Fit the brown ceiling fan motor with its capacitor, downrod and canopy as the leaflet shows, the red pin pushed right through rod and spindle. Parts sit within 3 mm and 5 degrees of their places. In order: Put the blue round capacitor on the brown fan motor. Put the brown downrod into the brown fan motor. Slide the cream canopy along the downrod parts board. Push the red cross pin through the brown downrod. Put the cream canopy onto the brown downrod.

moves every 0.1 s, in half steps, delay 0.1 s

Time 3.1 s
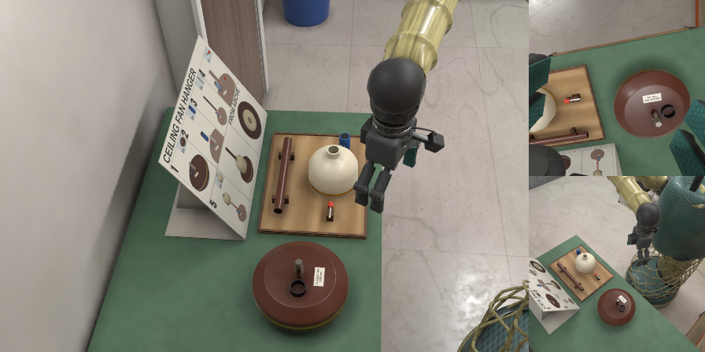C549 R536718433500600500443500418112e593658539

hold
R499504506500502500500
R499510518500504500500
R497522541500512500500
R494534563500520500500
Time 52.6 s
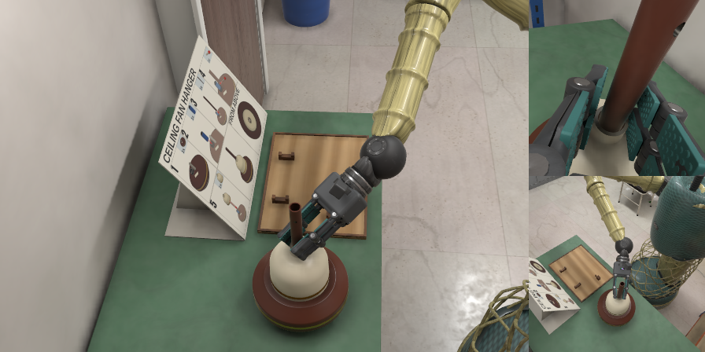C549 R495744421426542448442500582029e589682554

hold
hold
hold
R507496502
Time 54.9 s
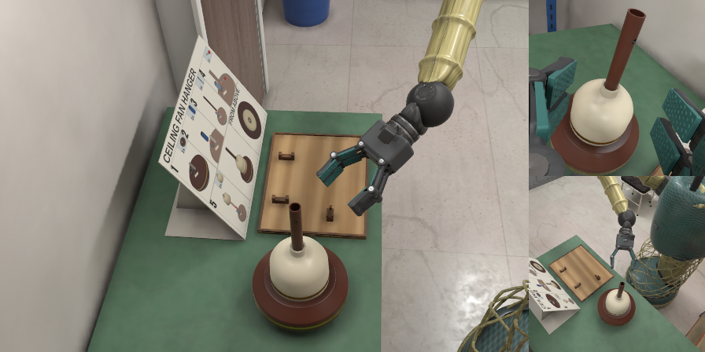C549 R517727437426542448443500582080e613666569

done
